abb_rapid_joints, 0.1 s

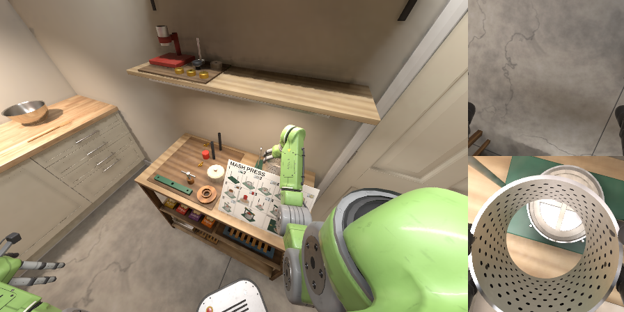R joints 29 3 47 70 140 124 -133, 556 -444 1060, 34 -12 -93, -46 -89 -5, 111, tips 19 -65 148, 18 62 147, -18 62 147, -18 -64 147. L joints 50 -5 61 66 136 140 140, 422 539 1076, 27 6 -96, -49 -85 -19, 126, tips 18 74 147, 18 -74 147, -18 -74 147, -18 74 147. Torso joints 831. Base. Head -21 46. Camera 110 -29 1679, 65 -25 -72, -36 -93 0
T_ROB_R: MoveAbsJ [29.1,3.5,47.4,69.6,140.3,123.7,-133.4], vmax, fine, tool0;
T_ROB_R: g_MoveTo 110.6;
T_ROB_R: Set_thumb [18.8,-64.5,148.1];
T_ROB_R: Set_index [18.4,62.1,147.4];
T_ROB_R: Set_middle [-18.4,62.4,147.2];
T_ROB_R: Set_ring [-18.4,-63.6,147.0];
T_ROB_L: MoveAbsJ [50.2,-4.8,61.2,65.7,136.3,139.8,139.5], vmax, fine, tool0;
T_ROB_L: g_MoveTo 126.1;
T_ROB_L: Set_thumb [18.4,74.0,146.6];
T_ROB_L: Set_index [18.4,-74.1,146.5];
T_ROB_L: Set_middle [-18.4,-74.1,146.5];
T_ROB_L: Set_ring [-18.4,74.1,146.5];
Set_torso [831.4];
Set_base [0.0,0.0,0.0];
Set_head [-21.0,46.0];

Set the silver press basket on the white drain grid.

T_ROB_R: MoveAbsJ [32.3,5.2,43.6,69.1,143.7,118.2,-129.5], vmax, fine, tool0;
T_ROB_R: g_MoveTo 95.6;
T_ROB_R: Set_thumb [18.0,-31.6,150.2];
T_ROB_R: Set_index [19.4,9.1,143.4];
T_ROB_R: Set_middle [-17.4,8.3,143.2];
T_ROB_R: Set_ring [-17.4,-8.7,142.9];
T_ROB_L: MoveAbsJ [50.2,-4.6,61.1,65.6,136.4,139.7,139.6], vmax, fine, tool0;
Set_base [0.1,0.1,0.0];
